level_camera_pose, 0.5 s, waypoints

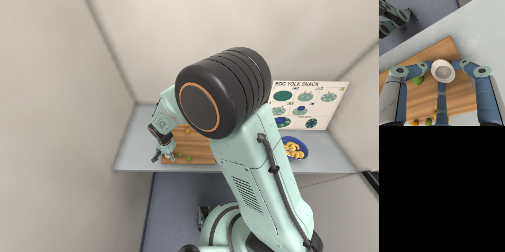R -112 652 280, -1 100 0, -53 -1 85, 42, tips 0 -28 146, 25 15 147, -26 15 146. Base. Head 0 54. Camera 642, 0 81 58, 100 0 0
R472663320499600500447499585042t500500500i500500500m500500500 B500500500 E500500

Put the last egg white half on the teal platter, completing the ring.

R489652328500600501450499587028t500505499i493496498m506497498 E499500
